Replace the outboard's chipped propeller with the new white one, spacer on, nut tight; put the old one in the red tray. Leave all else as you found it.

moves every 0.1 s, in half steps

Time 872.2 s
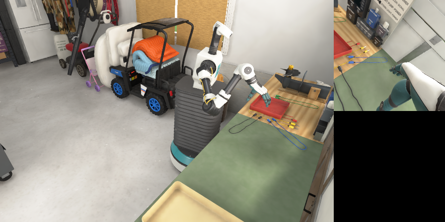C534 R641682545500600500589500455096t515488623i521606624m504606625r487607622l472604602e573699555

R500496503
hold
Ri501500500r500489501l500498501
Ri502500500m501500500r500458494l502476507
Ri502500500m502500500r502437467l506446496
Rm502500500r503450448l507439468
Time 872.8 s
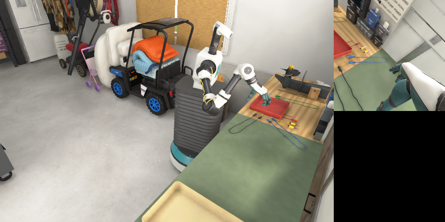C534 R641682545500600500589500455096t515488623i523605624m505606625r488562613l474576609e573699555

Rl505462455
Rl501489465
Rl500500486
Rr500500495l501500495
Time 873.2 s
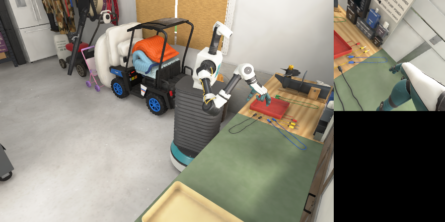C534 R641682545500600500589500455096t515488623i523606624m506606625r490540571l478538564e573699555

R501488504l501501496
R498474504499500498500r500501497l500501497e497480503
R497456505e494464505
R494436505497500497500e492448506
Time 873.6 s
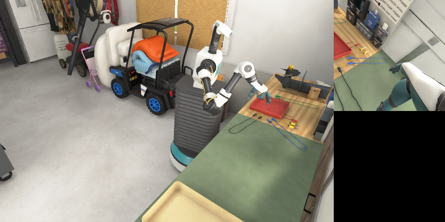C534 R640678545501600500589499455096t515488623i523606624m506606625r490540566l479539560e574696556

R491422508499500496500e495440504
R491422508499500496500e493438504
R491424508497500497500e488438502
R492430506497500497500e487442503
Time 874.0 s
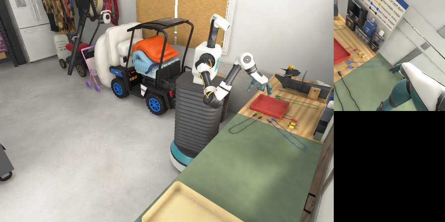C534 R638663546504600499589496455096t515488623i523606624m506606625r490540566l479539560e574684557

R495442507497500497500e480446504
R497466505e478464502
R499486506
hold
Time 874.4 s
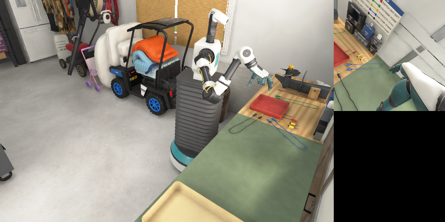C534 R638656546505600498589495455096t515488623i523606624m506606625r490540566l479539560e572677558

hold
hold
hold
B500500501
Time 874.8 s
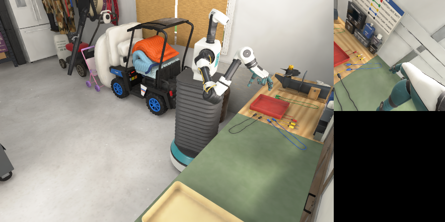C534 R638656546505600498589495455096t515488623i523606624m506606625r490540566l479539560e572677558

R500494503 B501501507
B502503518
B504506530
B505508540
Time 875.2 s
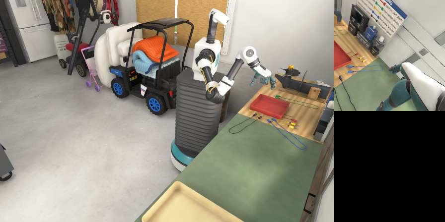C534 R645656549505600498591495459096t515488623i523606624m506606625r490540566l479539560e580677558

B506509550
B507511559
B508512566
B509513573
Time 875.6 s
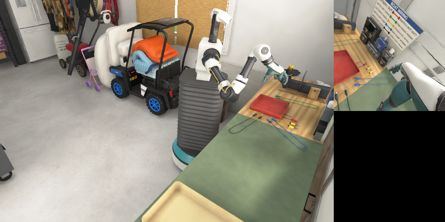C534 R670656565505600499597495475096t515488623i523606624m506606625r490540566l479539560e604677563

B509514577
B509515581
B509515582
B510515581
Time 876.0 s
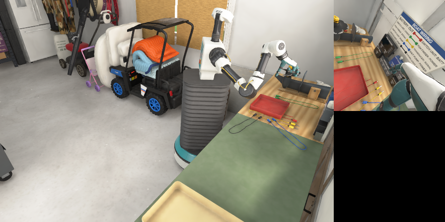C534 R700656593505600500600495498096t515488623i523606624m506606625r490540566l479539560e637677576

B510515578
B509514575
B508513568
B507512563
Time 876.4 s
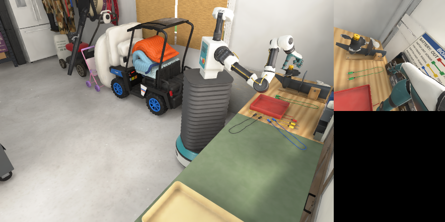C534 R722656626505600501598495520096t515488623i523606624m506606625r490540566l479539560e664677594

B506510554
B505508545
B504506534
B503504523
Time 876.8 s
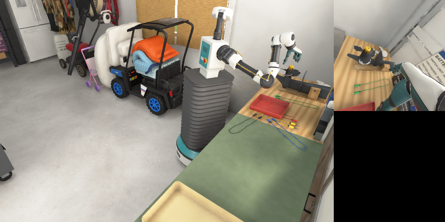C534 R731656646505600502595495532096t515488623i523606624m506606625r490540566l479539560e678677608

B502502511
hold
hold
hold
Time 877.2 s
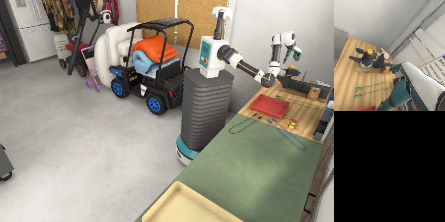C534 R733656651505600502594495535096t515488623i523606624m506606625r490540566l479539560e680677611

hold
hold
R514502530504500486500
R531510554510500474500
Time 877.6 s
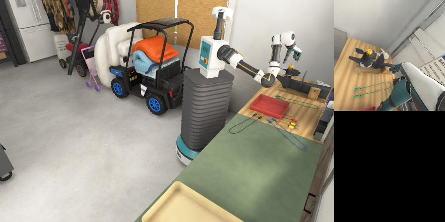C534 R733656652507600503593492535096t515488623i523606624m506606625r490540566l479539560e680679612

R543516576512500470500
R549518582510500471500
R554520588508500478500
R556520591505500483500
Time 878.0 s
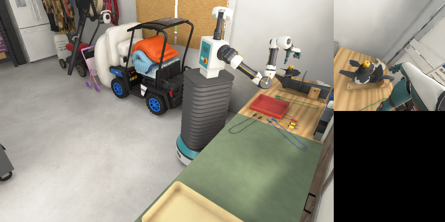C534 R744660667525596510590473534096t515488623i523606624m506606625r490540566l479539560e684693637

R559520594503500487500
R560520596
R561520594501502494500
R560520593
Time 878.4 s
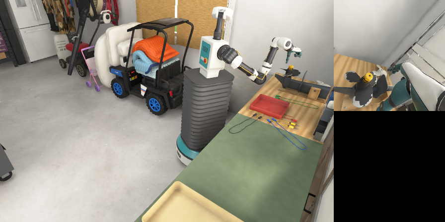C534 R756665685530595512589468533096t515488623i523606624m506606625r490540566l479539560e685697667

R552518579499500496500
R538512562
R523504538500500497500
hold
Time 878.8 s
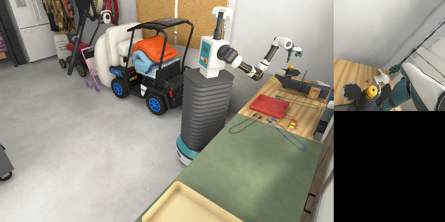C534 R765668698531594511588466534096t515488623i523606624m506606625r490540566l479539560e683694680

hold
R497496500
hold
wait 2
R496494501
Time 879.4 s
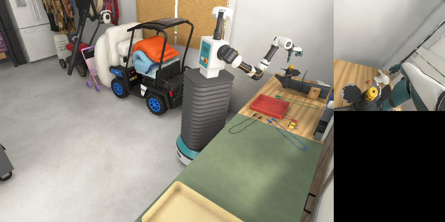C534 R765668698532594512588466533096t515488623i523606624m506606625r490540566l479539560e683694681

R494492502
hold
hold
hold
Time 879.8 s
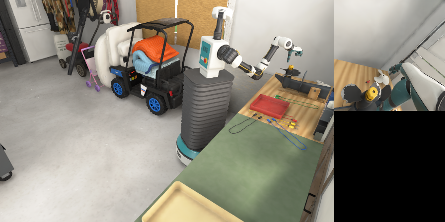C534 R765668699532594512588466533096t515488623i523606624m506606625r490540566l479539560e683694681

R499500506502528506500t500501500i500497501
R502502509504556512500t500510503i500492503m500495501r500500499l500500499
R501504514504574517500t500504501i500493501m500495500l501500500
R501504514504578517500t500510501i500489500m500490500
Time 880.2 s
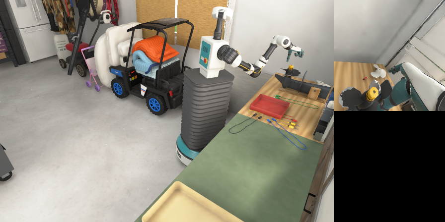C534 R765669699528596506596472506092t515494625i523598627m506603626r490540566l479539559e681691691

R502504512504578517500t500508500i501494499m500489500l500500501
R504504507504578517500t500509500i501496498m500489500
R504506507504576517500t500505499i500495499m500496500
R505508509504576517500t500504499i500492500m500491500
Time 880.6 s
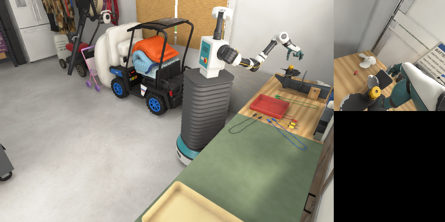C534 R766670701516599497589484456072t515503625i524590626m506591626r490540566l478539560e681682700

R503512510507576518500t500508500i500496500m500495500
R505514509507574518500t500509500i500496500m500495500
R502524506510568515500i500496500m500495500
R503530503509556511500t500501500i500496500
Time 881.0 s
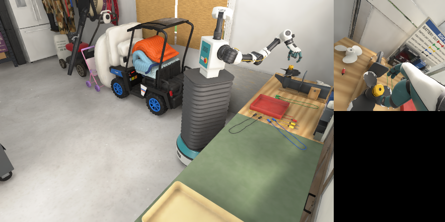C534 R767673702504600496563494422059t515511625i524584626m506585626r490540566l478539560e686668701

R498524501508536506500t500501500i500499500m500498500
Rt501511498i500494499m500494498r500500498l501500498
Rt500502500i500499500m500499500r500500501l501500500
Rt500506499i500496499m500496499r499500500l500500499
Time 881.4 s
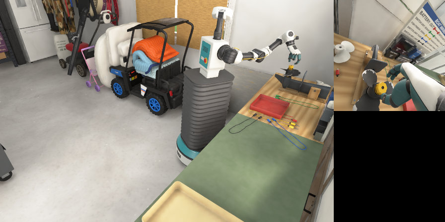C534 R767678702500600500545500411045t516518624i524578625m506578625r490540565l479539559e687663701

Rt499495500i500502500m500502500r500500501l500500501
R497508503t500498500i500501500m501500500
R496530501499498498500t500497500
R496546501t500503500i500498500m500499500
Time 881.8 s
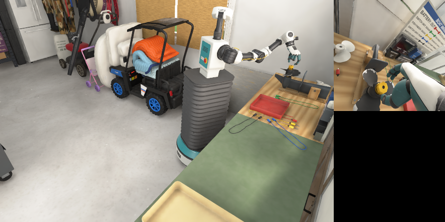C534 R767680702500600500545500411049t515515624i524580625m507579625r490540566l479539560e687665701

R496546501t500510499i500495500m499496500r500500498l500500498
R496532501t500503500i500499500m500499500r499500500l500500499
Rt500498500i500500501r500500501l500500501
Ri500501500m500501500l500500501
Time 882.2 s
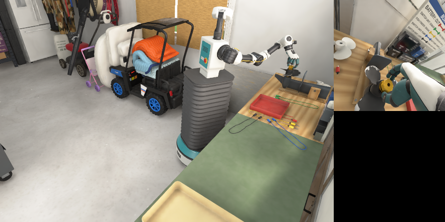C534 R767687702500600500546499411043t515519624i524577625m506577625r490540565l479539559e685671701

hold
Rt500511500i500488499m500489500
Ri500488500
Rt500507500i500492500m500492500
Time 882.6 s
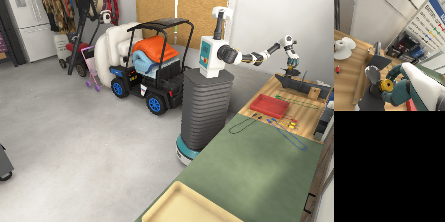C534 R767687702500600500546499411033t515523625i524570626m506571625r490540566l478539560e685671701

Rt501511497i499496499m500497498r500500499l501500499
Rt503530490i498488496m499489495r500500497l501500497
R497498503t505545479i497479492m499481491
Ri497478492m499480491r500500497l501500497
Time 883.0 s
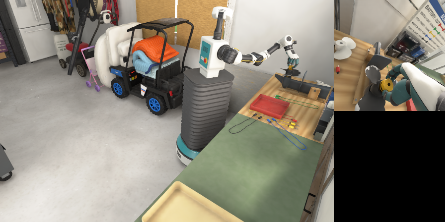C534 R767687703500600500546499411030t515525624i524570625m506570625r490540564l479539557e685671701

Rt506545478i497475491m499478490r500500497l501500497
Rm500478491
Rt505544479r500500497l500500498
Rt505542480i498476492m500480492r499500497l500500498
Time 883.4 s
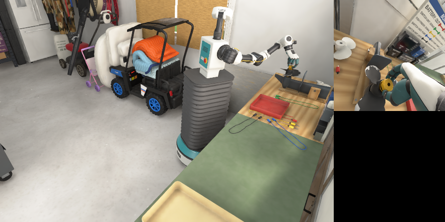C534 R767687702500600500546500411029t515525624i524570625m506570625r491540560l479539554e685671701

Rt504539482i498478493m499481492
Rt503537485i497480494m500483494r500501498l500501498
R497496500500496500500t503534487i497482495m500485495r500501498
R497496500500476500500t503532488m500485495l500501499
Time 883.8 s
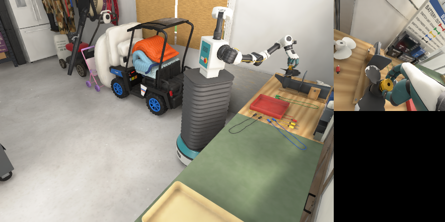C534 R767687702500600500547500412030t516525624i524570625m506570625r490541557l479540552e685671701

R497498500500450500500t502531489i498482495r500501499l500501499
R498498501500418500500t501531489i498483495m501486495
R498498501500394500500t499530489m501487495r500501499l500501499
R498498501500378500500
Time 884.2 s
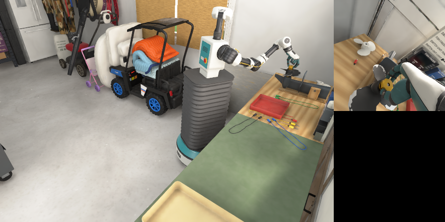C534 R767687702500600500581500441028t522525624i524570625m505568625r490542557l478541551e682682698

R498498501500370497500t494534486i497481494m501486494r499501499l500501500
R498496504500368497500t493536485i497480494m500485494r499502499
R498496501499370498500t496538484i497480494m500483494
R498496501500372500500m500482493
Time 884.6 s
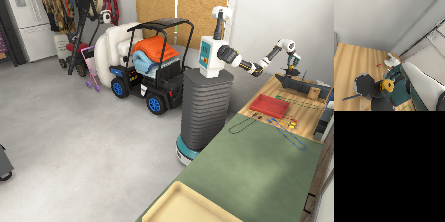C534 R767687703500600500595500533029t515525624i524568625m505570625r490543556l478542551e684689687

R499496498500370500500i497482494
R500498500500366500500t501536486i497483495m500483494
R500498500500366500500t501534487i498484495m500484494
R500496500501388502500t501533488i498485496
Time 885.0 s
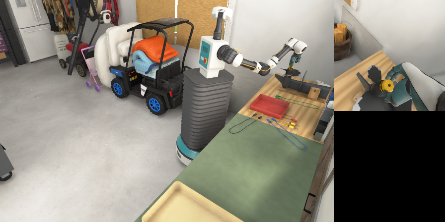C534 R767687702500600499545501589029t514525624i524568625m506570625r490543556l478542551e692681673

R498496501503420500500t501532489m500485495
R498496501501440502500t500531489i497486496m500486495
R500498503500448500500t500530489i497487496
R500498503500450500500t500529490m500487495
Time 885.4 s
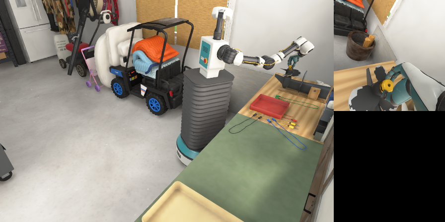C534 R767687702500600500495500600029t515524624i525568625m506570625r490543556l478542551e697667672

R500496503500460500500t501531489i497486496m500486495
R497496503t501534487i497484495m500485494
Rt501535487
hold
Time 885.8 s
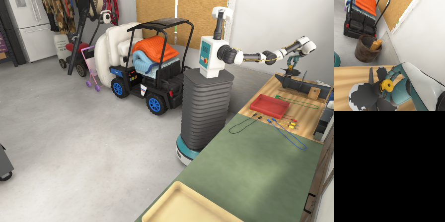C534 R767687702500600501481499598029t515525624i524568625m507570625r490543556l478542551e699658673

R497498503500500500500
hold
hold
R497496503500500500500
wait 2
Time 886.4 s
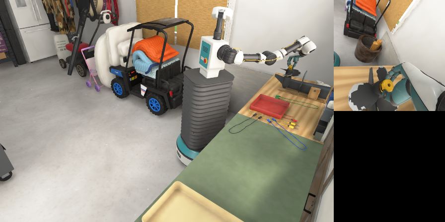C534 R767687702501600501481499598029t515525624i524568625m507570625r490543556l478542551e699658673

hold
Rt500530490i497486496m500487496
R498496504498504501500t500513497i499494499m500494499
R499496506498518501500t500499500i500501500m500501500
R498496504498536501500t500497500i500503500m500503500
R497498503498548501500t500497500i500505500m500505500
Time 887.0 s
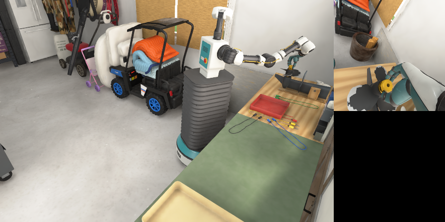C534 R767687702500600501495499600036t516520625i525571625m507572625r490543556l478542551e698663673

R496498501500550503500t499495500i500507500m500506500r500498504l501498502
R494496499500552500500i499504500m500503500r500499503l500499502
R494496499500570500500r500498507l501498505
R496498501500596500500t500500499r500500504l500499503
